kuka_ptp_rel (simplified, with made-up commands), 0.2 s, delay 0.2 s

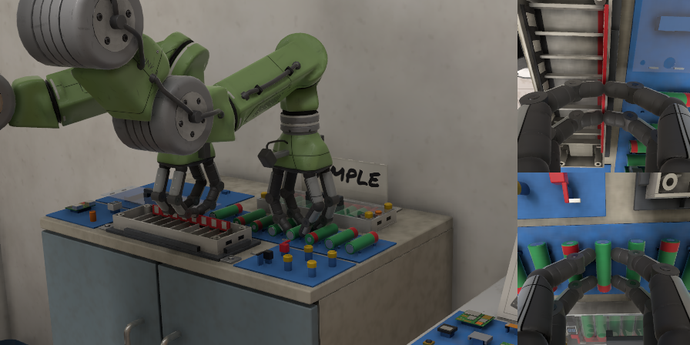R joints -4 1 32 68 135 126 50, 512 -167 19, 0 0 -100, 2 100 0, 16, tips 18 -16 147, 18 16 147, -18 16 147, -18 -16 147. L joints -28 -8 40 70 135 127 -18, 437 7 23, 0 0 -100, 100 -1 0, 0, tips 18 7 130, 18 -7 130, -18 -7 130, -18 7 130. Torso joints 804. Base. Camera -505 -939 427, 74 63 -24, 64 -77 -4

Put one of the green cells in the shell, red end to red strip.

R: GRIP(0.0)
R: SET_thumb({thumb_x 0.0, thumb_y 4.3, thumb_z -2.9})
R: SET_index({index_x 0.0, index_y -7.1, index_z -3.9})
R: SET_middle({middle_x 0.0, middle_y -7.1, middle_z -3.9})
R: SET_ring({ring_x 0.0, ring_y 10.0, ring_z -4.1})
L: PTP_REL {A1 -0.11, A2 -0.17, A3 0.40, A4 0.11, A5 -0.35, A6 0.55, A7 -0.24}
L: SET_thumb({thumb_x 0.0, thumb_y 6.0, thumb_z 3.0})
L: SET_index({index_x 0.0, index_y -9.0, index_z 5.0})
L: SET_middle({middle_x 0.0, middle_y -10.0, middle_z 6.0})
L: SET_ring({ring_x 0.0, ring_y 9.0, ring_z 5.0})
